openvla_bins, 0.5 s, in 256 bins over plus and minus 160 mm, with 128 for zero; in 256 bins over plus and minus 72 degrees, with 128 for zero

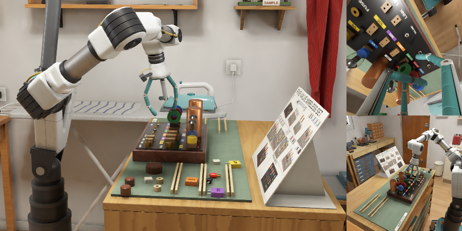R -27 -13 1730, 16 90 40, -31 -34 89, 80, tips 0 54 154, 37 21 200, -38 21 199. Base. Camera 527, 1 -97 -23

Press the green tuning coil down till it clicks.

128 137 130 128 128 128 96 128 128 128 128 128 128 134 125 129 128 128 128
